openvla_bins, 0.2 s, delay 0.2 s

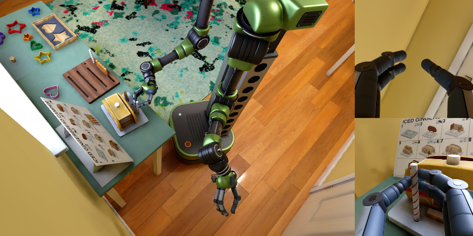R -204 -74 1230, -43 77 -48, -90 -43 12, 7, tips 0 -11 146, 12 13 146, -12 12 147. L 200 361 912, 4 99 -12, 88 2 47, 24, tips 0 21 145, 12 -20 147, -12 -20 147. Base. Camera 1927, 7 -47 -88

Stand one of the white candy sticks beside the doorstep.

128 128 128 128 128 128 0 128 128 128 128 128 128 128 128 128 128 128 128 128 128 128 47 128 128 128 128 128 128 128 128 128 128 128 128
